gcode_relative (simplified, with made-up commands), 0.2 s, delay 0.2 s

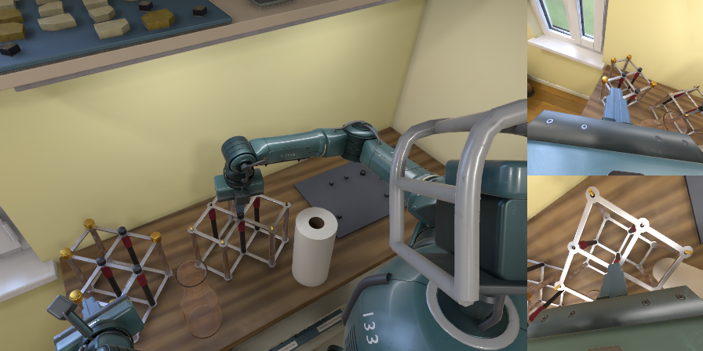R 511 -196 196, 13 -11 -99, -69 -72 -1, 0. L 535 205 318, 82 -30 -49, -34 -94 1, 0. Base. Camera 123 308 906, 38 -62 -69, -85 -52 -1

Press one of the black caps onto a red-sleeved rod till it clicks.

T1 G91 G1 X-0.2 Y-0.2 Z9.1 A0.0 B0.0 C0.0 S0.3
